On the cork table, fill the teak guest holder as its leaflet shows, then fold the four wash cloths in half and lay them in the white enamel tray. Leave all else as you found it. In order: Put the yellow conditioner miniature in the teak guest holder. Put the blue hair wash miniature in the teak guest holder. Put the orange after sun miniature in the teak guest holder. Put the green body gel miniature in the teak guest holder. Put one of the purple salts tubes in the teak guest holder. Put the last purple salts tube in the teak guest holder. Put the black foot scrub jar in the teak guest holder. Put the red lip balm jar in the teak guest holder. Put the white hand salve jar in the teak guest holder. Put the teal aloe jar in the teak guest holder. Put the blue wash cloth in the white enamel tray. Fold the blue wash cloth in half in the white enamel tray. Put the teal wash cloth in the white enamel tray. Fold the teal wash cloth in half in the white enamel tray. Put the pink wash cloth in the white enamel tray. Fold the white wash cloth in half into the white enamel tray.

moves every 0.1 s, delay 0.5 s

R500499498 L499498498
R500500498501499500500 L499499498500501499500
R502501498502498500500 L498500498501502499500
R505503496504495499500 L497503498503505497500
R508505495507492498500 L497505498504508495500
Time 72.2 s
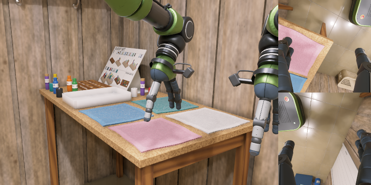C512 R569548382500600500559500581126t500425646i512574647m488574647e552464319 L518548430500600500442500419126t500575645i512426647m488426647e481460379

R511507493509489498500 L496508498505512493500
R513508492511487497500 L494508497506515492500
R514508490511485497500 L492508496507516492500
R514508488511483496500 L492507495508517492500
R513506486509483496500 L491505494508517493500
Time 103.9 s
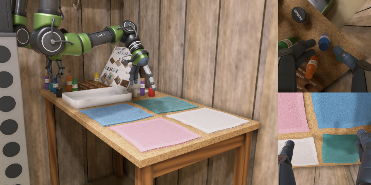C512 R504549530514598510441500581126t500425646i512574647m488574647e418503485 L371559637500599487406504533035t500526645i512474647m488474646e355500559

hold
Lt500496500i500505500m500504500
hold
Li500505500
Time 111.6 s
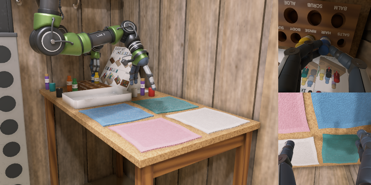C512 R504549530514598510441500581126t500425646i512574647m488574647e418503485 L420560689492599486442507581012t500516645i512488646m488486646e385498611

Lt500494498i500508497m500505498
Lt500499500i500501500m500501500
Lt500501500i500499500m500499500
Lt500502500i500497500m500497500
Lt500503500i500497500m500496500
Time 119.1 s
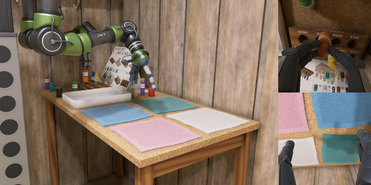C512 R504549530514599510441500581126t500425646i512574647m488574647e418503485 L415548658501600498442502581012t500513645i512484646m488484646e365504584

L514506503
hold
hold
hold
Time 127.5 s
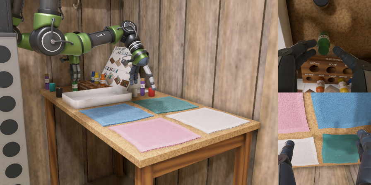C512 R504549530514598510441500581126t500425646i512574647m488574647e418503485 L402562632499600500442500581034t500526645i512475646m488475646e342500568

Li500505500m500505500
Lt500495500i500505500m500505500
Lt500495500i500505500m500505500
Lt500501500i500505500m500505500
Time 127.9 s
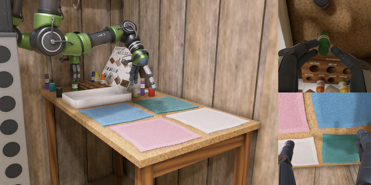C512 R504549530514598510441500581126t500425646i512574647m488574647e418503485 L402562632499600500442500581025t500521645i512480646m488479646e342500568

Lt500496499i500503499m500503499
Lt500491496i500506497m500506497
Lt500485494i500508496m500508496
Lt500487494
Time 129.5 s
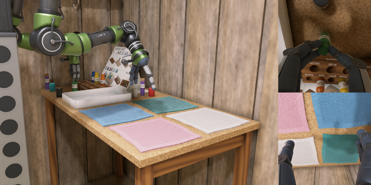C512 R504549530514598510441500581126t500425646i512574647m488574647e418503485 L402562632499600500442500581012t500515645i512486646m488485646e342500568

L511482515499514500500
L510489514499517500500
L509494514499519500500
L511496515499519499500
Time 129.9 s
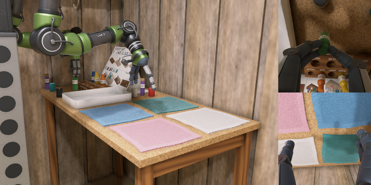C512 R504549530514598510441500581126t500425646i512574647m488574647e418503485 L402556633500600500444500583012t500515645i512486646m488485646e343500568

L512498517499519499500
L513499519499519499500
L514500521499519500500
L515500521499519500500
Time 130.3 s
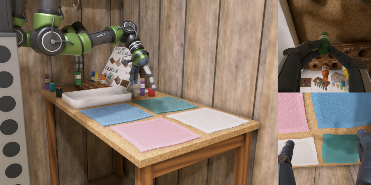C512 R504549530514599510441500581126t500425646i512574647m488574647e418503485 L406548639499600499460501591012t500515645i512486646m488485646e347501569

L515500520499519500500
L514500520499519499500
L514499519499519499500
L513500518499519499500
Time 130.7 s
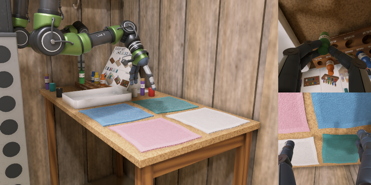C512 R504549530514598510441500581126t500425646i512574647m488574647e418503485 L411547645500600497482503598012t500515645i512486646m488485646e351502571

L512500516499519499500
L512500516499518499500
L519502520500513500500
L526504524500508500500
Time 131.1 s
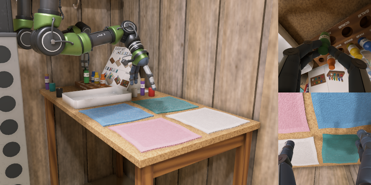C512 R504549530514598510441500581126t500425646i512574647m488574647e418503485 L416548653499600496506504600011t500515645i512486646m488485646e357503575

L528505524
L525505521
L519504514
L512502508
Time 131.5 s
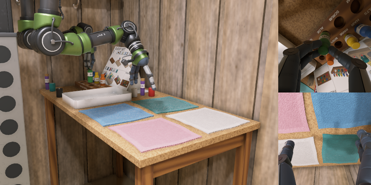C512 R504549530514598510441500581126t500425646i512574647m488574647e418503485 L421548660498600494529506595011t500515645i512486646m488485646e361504579

L505500503
L501499501
hold
hold
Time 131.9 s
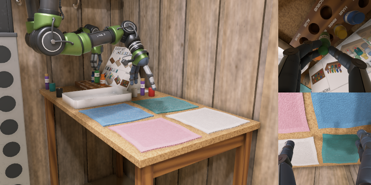C512 R504549530514599510441500581126t500425646i512574647m488574647e418503485 L430550668498600494533506594011t500515645i512486646m488485646e369504589

hold
L500500500
L500501500
L501502500
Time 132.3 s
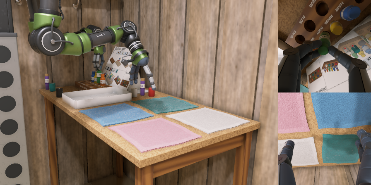C512 R504549530514598510441500581126t500425646i512574647m488574647e418503485 L433551670498600495533506594011t500515645i512486646m488485646e372504592

L501503500
L500504499
L500505499
L499506499
L499506499
L499506499
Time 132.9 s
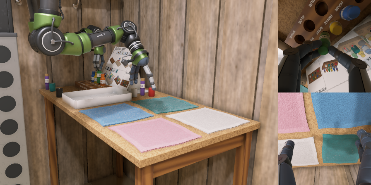C512 R504549530514598510441500581126t500425646i512574647m488574647e418503485 L433551670498600495533506594011t500515645i512486646m488485646e372504592

L499506499
L499506500
L499506500
L500505500
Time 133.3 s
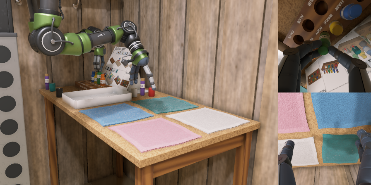C512 R504549530514598510441500581126t500425646i512574647m488574647e418503485 L433553670498600495533506594011t500515645i512486646m488485646e372504592

L500505499
L500504499
L499503499
L499502499
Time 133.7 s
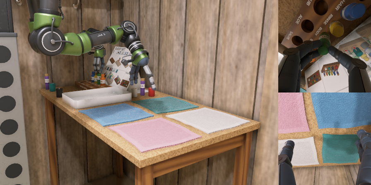C512 R504549530514598510441500581126t500425646i512574647m488574647e418503485 L433556670498600495533506594011t500515645i512486646m488485646e372504592

L499502499
L499502499
L499502500
hold
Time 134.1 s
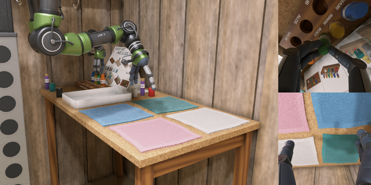C512 R504549530514598510441500581126t500425646i512574647m488574647e418503485 L433558670498600495533506594012t500515645i512486646m488485646e372504592

L500501500
L500501499
hold
hold
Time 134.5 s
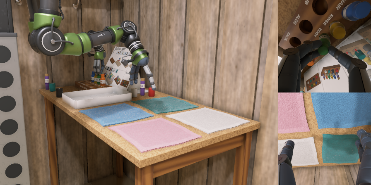C512 R504549530514598510441500581126t500425646i512574647m488574647e418503485 L433559670498600495533506594012t500515645i512486646m488485646e372504591

hold
Lt500495498i500505498m500506498
Lt500501500i500501500m500501500
Lt500502500i500499500m500499500
Lt500502500i500497500m500497500
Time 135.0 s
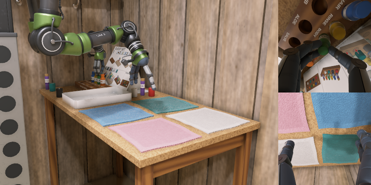C512 R504549530514598510441500581126t500425646i512574647m488574647e418503485 L433560670498600495533506594011t500515645i512486646m488486646e372504592

Lt500503500i500496500m500496500
hold
Lt500501500
hold
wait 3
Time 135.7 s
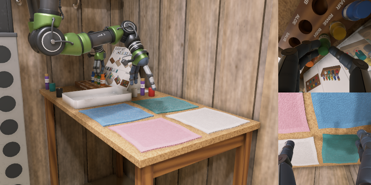C512 R504549530514598510441500581126t500425646i512574647m488574647e418503485 L433560670498600495533506594018t500518645i512483646m488482646e372504592

Li500499500
L499495499t500501500i500498500m500499500
L499488499t500502500i500497500m500498500
L500476498t500503500
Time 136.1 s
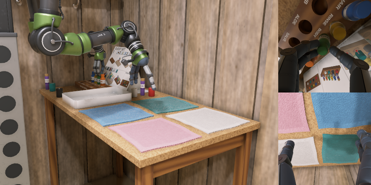C512 R504549530514598510441500581126t500425646i512574647m488574647e418503485 L433560670498600495533506594020t500519645i512482646m488481646e372504592

L502467494t500504500i500497500m500497500
L511468482501501501500
L521476468501501502500t500503501i500498500m500497500
L529487458502502503500
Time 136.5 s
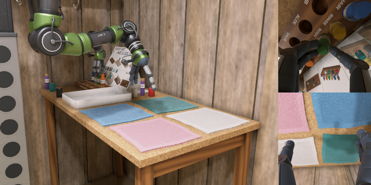C512 R504549530514598510441500581126t500425646i512574647m488574647e418503485 L433559670498600495533506594021t500519645i512481646m488481647e372504591

L532494454502502503500t500502500i500498500m500498500
L533498453502502503500
L533499453502502502500t500502500i500498500m500498500
L533500453502502502500
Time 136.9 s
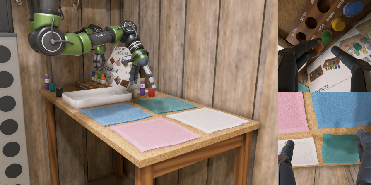C512 R504549530514598510441500581126t500425646i512574647m488574647e418503485 L436549667497600495534505594028t500523645i512478646m488478647e372504591

L533500453502502502500t500502500i500498500m500498500
L533500453502502503500
L534499453502502503500t500502500i500498500m500498500
L535499454502502503500
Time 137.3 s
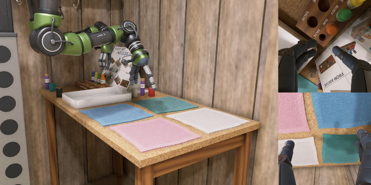C512 R504549530514599510441500581126t500425646i512574647m488574647e418503485 L447547651493600498536504593032t500525645i512476647m488476647e373504589

L537500456502502503500t500502500i500498500
L540501462502502502500m500499500
L545502470502502502500
L549504485
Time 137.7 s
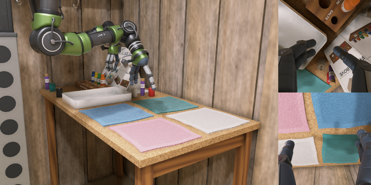C512 R504549530514598510441500581126t500425646i512574647m488574647e418503485 L460547634490599502538502592036t500527645i512474647m488474647e377503589

L551505501501501501500
L550507516
L546508525501501500500
L536508528
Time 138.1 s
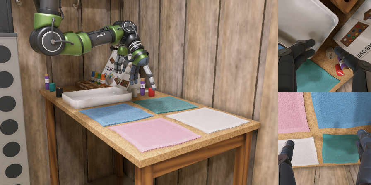C512 R504549530514598510441500581126t500425646i512574647m488574647e418503485 L474547620486599505540501591040t500529645i512472647m488472647e388501588

L526507527
L516506521
L509504514
hold
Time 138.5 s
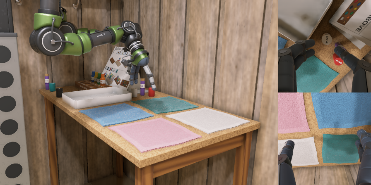C512 R504549530514598510441500581126t500425646i512574647m488574647e418503485 L493550621484599507541501591040t500529645i512472647m488472647e406495589

L501500503
hold
hold
hold
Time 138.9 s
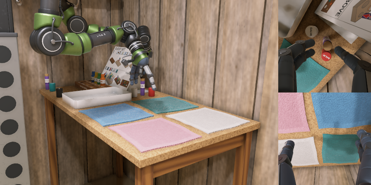C512 R504549530514598510441500581126t500425646i512574647m488574647e418503485 L502553630484598507542500591040t500529645i512472647m488472647e419487594

L499501500
L499504500i500501500m500501500
L499509500t500496499i500503499m500503499
L499514500t500498500i500502500m500502500
L500515501t500496499i500503499m500503499
L500514501500499501500t500501500i500499500m500499500
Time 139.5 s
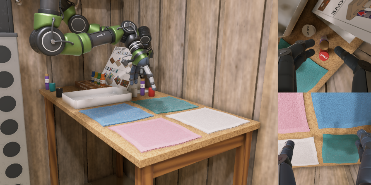C512 R504549530514598510441500581126t500425646i512574647m488574647e418503485 L503553631485599507542500591040t500529645i512472647m488472647e420486595

L500510501t500501500i500500501m500499500
L499507500t500501501i500499501
hold
hold
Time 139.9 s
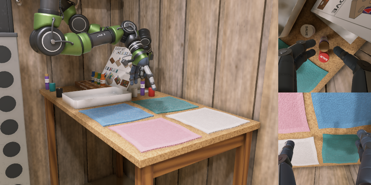C512 R504549530514598510441500581126t500425646i512574647m488574647e418503485 L503557631484599507542500591036t500527645i512474646m488474646e421485595

hold
Lt500495500i500506500m500504501
hold
Lt500495500i500506500m500505500
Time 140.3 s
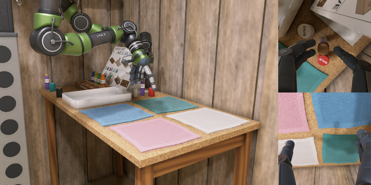C512 R504549530514598510441500581126t500425646i512574647m488574647e418503485 L504561632483598507541500591037t500527645i512473647m488474646e423483596

Lt500495500i500506500m500506500
Lt500495500i500506500m500506500
L499499500t500495500i500506500m500506500
Lt500495500i500506500m500506500
Lt500499500i500501500m500506500
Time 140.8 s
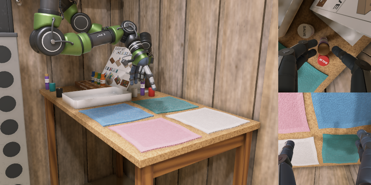C512 R504549530514598510441500581126t500425646i512574647m488574647e418503485 L504561632483598507541500591029t500523646i512478647m488476647e423483596

Lt500497499i500503499m500502499
Lt500492496i500507497m500505497
Lt500487495i500510496m500508496
Lt500490496i500508497m500507497
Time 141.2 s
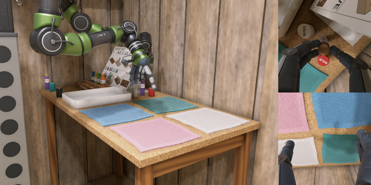C512 R504549530514598510441500581126t500425646i512574647m488574647e418503485 L504561632483598507541500591018t500518646i512484647m488483647e423483596

Li500508497
hold
Li500509497m500507498
hold
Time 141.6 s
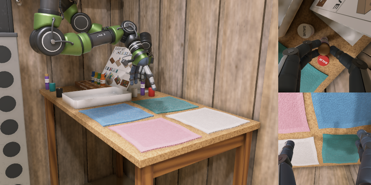C512 R504549530514598510441500581126t500425646i512574647m488574647e418503485 L504561632483598507541500591016t500517645i512485647m488484647e423483596

hold
Lm500508497
Lt500490496i500510496
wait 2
L498495500m500509497
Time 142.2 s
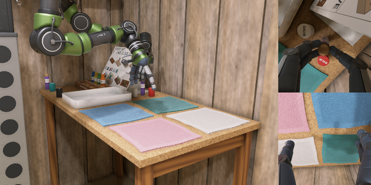C512 R504549530514598510441500581126t500425646i512574647m488574647e418503485 L504561632483598507541500591015t500517645i512485647m488484647e423483596

L498489500t500489496
L498478500
L497469499i500511496
L495461495
L490460490t500488496m500510497
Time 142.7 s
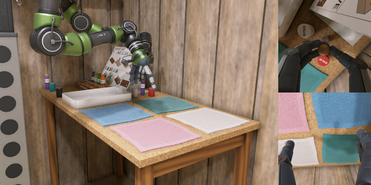C512 R504549530514598510441500581126t500425646i512574647m488574647e418503485 L504561632483598507541500591015t500516645i512485647m488484646e423483596

L481469481
L471481474500500500500
L463492472
L458496475500499500500
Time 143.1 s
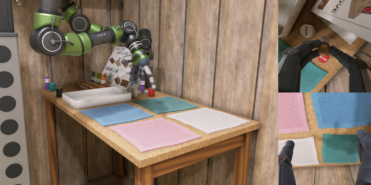C512 R504549530514599510441500581126t500425646i512574647m488574647e418503485 L503555632484598507541500591014t500516645i512485647m488484646e421485595

L454499481500498500500
L453500486499497501500
L452501497499495501500
L454501507499493501500
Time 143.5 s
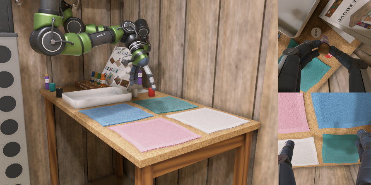C512 R504549530514599510441500581126t500425646i512574647m488574647e418503485 L498543626484598507541500591014t500516645i512485647m488485647e414490592

L457501519499489500500
L461501528498486500500
L465501535498485500500
L469501538498485500500
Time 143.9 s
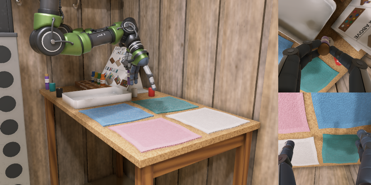C512 R504549530514598510441500581126t500425646i512574647m488574647e418503485 L483543618484599507539500592014t500516645i512485647m488485647e399498588

L470502540499486501500
L471502540499486501500
L471504539499487500500
L474506536499488500500
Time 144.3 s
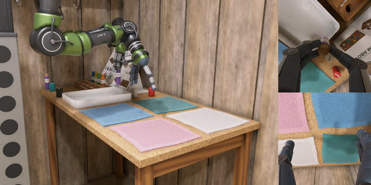C512 R504549530514598510441500581126t500425646i512574647m488574647e418503485 L467543622484599503528501596014t500516645i512485647m488485647e387501588

L479511530
L486515523500496500500
L491514515
L495511509
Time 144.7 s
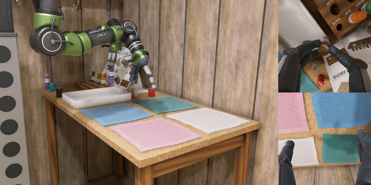C512 R504549530514598510441500581126t500425646i512574647m488574647e418503485 L456544636483599498510504599014t500516645i512485647m488485647e383502591

hold
L499502501
hold
hold
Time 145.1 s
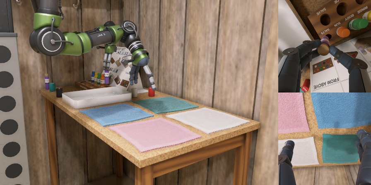C512 R504549530514598510441500581126t500425646i512574647m488574647e418503485 L448548648484599495499505600014t500516645i512485647m488485647e381502593

hold
hold
hold
L500500499
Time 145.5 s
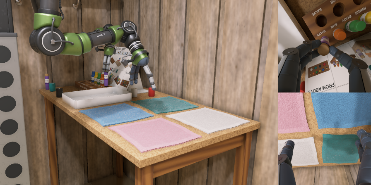C512 R504549530514598510441500581126t500425646i512574647m488574647e418503485 L447551650484599495499505600014t500516645i512485647m488485647e381502593

L500501499
L501502499
L501503499
L500504499
L499505499
L499506499
L499506499
L499506499
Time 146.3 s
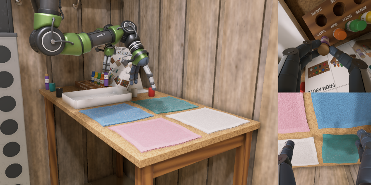C512 R504549530514598510441500581126t500425646i512574647m488574647e418503485 L447551650484599495499505600014t500516645i512485647m488485647e381502593

L499505499
L499505500
L500506500
L499506500
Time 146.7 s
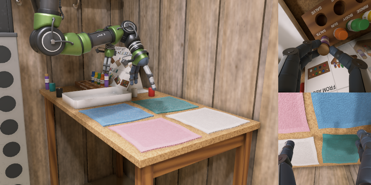C512 R504549530514598510441500581126t500425646i512574647m488574647e418503485 L447553650484599495499505600014t500516645i512485647m488485647e381502593

L499506499
L499504499
L499504499
hold
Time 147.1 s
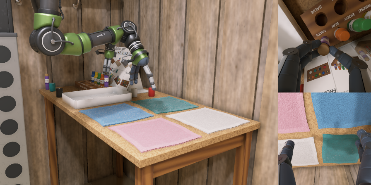C512 R504549530514598510441500581126t500425646i512574647m488574647e418503485 L447556650484599495499505600014t500516645i512485647m488485647e381502593

L499502500
L500501500
L500501500
hold
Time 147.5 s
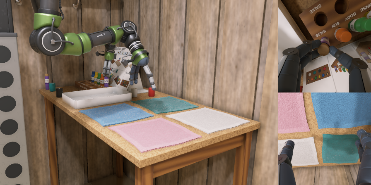C512 R504549530514598510441500581126t500425646i512574647m488574647e418503485 L447558650484599495499505600014t500516645i512485647m488485647e381502593

L499502499
hold
L499499500
hold
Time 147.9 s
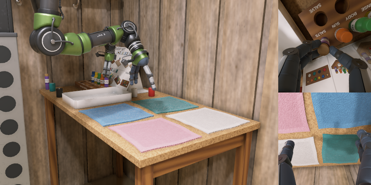C512 R504549530514598510441500581126t500425646i512574647m488574647e418503485 L447559650484599495499505600014t500516645i512485647m488485647e381502593

Lt500489496i500512495m500510495
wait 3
L499500499t500491497i500509497m500508497
Lt500497499i500503499m500503499
Lt500501500i500499500m500499500
